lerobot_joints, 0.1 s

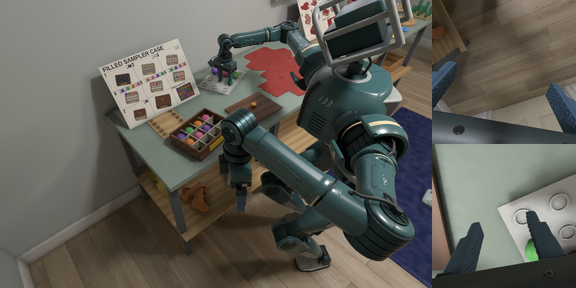R joints 100 91 -102 99 -91 87 -38, 365 -518 85, 1 0 -100, 72 -69 1, 53. L joints 124 58 -102 106 -67 102 -131, 408 274 268, 0 -1 -100, 0 100 -1, 110. Torso joints 264. Base. Camera 473 682 842, -2 -70 -71, -100 7 -4
{"right_j1.pos": 99.6, "right_j2.pos": 91.3, "right_j3.pos": -102.4, "right_j4.pos": 99.3, "right_j5.pos": -91.0, "right_j6.pos": 86.7, "right_j7.pos": -38.4, "right_grip.pos": 48, "left_j1.pos": 124.3, "left_j2.pos": 58.0, "left_j3.pos": -101.9, "left_j4.pos": 106.2, "left_j5.pos": -67.5, "left_j6.pos": 101.6, "left_j7.pos": -131.4, "left_grip.pos": 100, "t1.pos": 264.3, "forward.pos": 0.0, "left.pos": 0.0, "turn_left.pos": 0.0}

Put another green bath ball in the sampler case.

{"right_j1.pos": 98.1, "right_j2.pos": 94.4, "right_j3.pos": -101.2, "right_j4.pos": 93.0, "right_j5.pos": -91.5, "right_j6.pos": 86.8, "right_j7.pos": -47.7, "right_grip.pos": 48, "left_j1.pos": 124.3, "left_j2.pos": 58.0, "left_j3.pos": -101.9, "left_j4.pos": 106.1, "left_j5.pos": -67.5, "left_j6.pos": 101.6, "left_j7.pos": -131.3, "left_grip.pos": 100, "t1.pos": 264.3, "forward.pos": 0.2, "left.pos": 0.1, "turn_left.pos": 0.0}
